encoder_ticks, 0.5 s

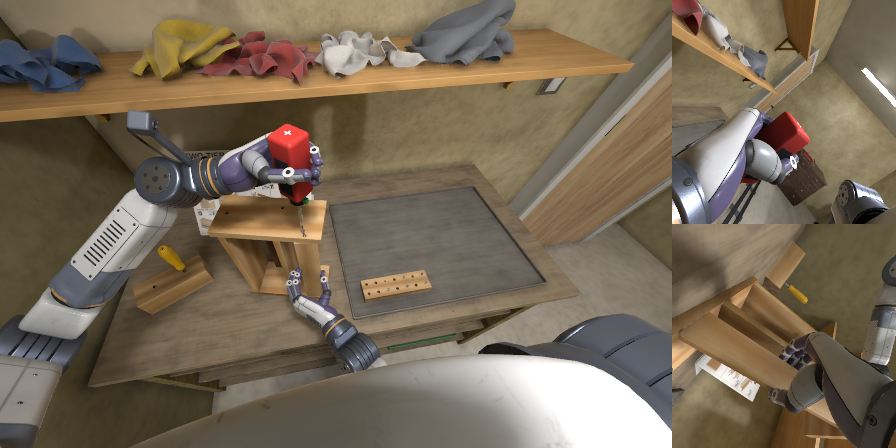R joints -30 2 -27 112 -1 5 -101, 409 -21 161, 98 -21 -1, 21 98 0, 43, tips 16 17 124, 23 74 126, 5 75 125, -12 75 121, -28 70 109. L joints 47 34 -45 114 129 -41 30, 389 -49 519, -70 -72 5, -71 69 -13, 9, tips 21 -31 122, 21 -59 123, 7 -50 122, -14 -49 115, -29 -62 110. Torso joints 873. Base. Head -14 52. Camera 121 -18 737, 60 -15 -79, -24 -97 0
1707,2067,1737,3323,2041,2104,899,43,16,17,124,23,74,126,5,75,125,-12,75,121,-28,70,109,2580,2429,1532,3349,3514,1579,2392,9,21,-31,122,21,-59,123,7,-50,122,-14,-49,115,-29,-62,110,873,0,0,2048,1890,2640

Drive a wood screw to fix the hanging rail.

1709,2066,1737,3322,2042,2101,900,28,23,76,93,20,40,112,5,55,118,-12,67,120,-28,70,109,2567,2427,1531,3339,3513,1570,2378,0,20,-79,94,20,-34,112,5,-40,117,-11,-39,109,-24,-59,109,872,0,0,2048,1891,2640
